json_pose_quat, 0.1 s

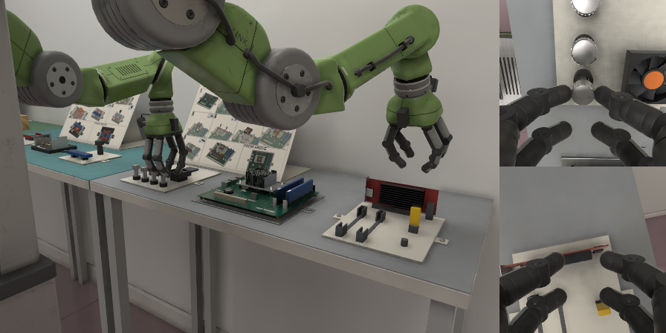R 569 -336 1020, 42 -7 -90, -17 -99 0, 30, tips 18 -23 147, 18 23 147, -18 23 147, -18 -23 147. L 427 233 933, 0 -7 -100, 100 0 0, 18, tips 18 17 146, 18 -17 146, -18 -17 146, -18 16 147. Base. Camera -232 -488 1192, 79 56 -25, 58 -82 1
{"right": {"position": [0.569, -0.336, 1.020], "rotation": [0.019, 0.972, -0.083, 0.217], "gripper": 0.030, "thumb": [0.018, -0.023, 0.147], "index": [0.018, 0.023, 0.147], "middle": [-0.018, 0.023, 0.147], "ring": [-0.018, -0.023, 0.147]}, "left": {"position": [0.427, 0.233, 0.933], "rotation": [0.025, 0.706, 0.707, -0.024], "gripper": 0.018, "thumb": [0.018, 0.017, 0.146], "index": [0.018, -0.017, 0.146], "middle": [-0.018, -0.017, 0.146], "ring": [-0.018, 0.016, 0.147]}, "base": [0.000, 0.000, 0.000]}

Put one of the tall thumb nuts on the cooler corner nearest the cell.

{"right": {"thumb": [0.018, -0.023, 0.146], "index": [0.018, 0.024, 0.147], "middle": [-0.018, 0.024, 0.147], "ring": [-0.018, -0.024, 0.147]}, "left": {"rotation": [0.026, 0.707, 0.707, -0.025], "gripper": 0.012, "thumb": [0.018, 0.015, 0.146], "index": [0.018, -0.012, 0.146], "middle": [-0.018, -0.013, 0.146], "ring": [-0.018, 0.011, 0.147]}}
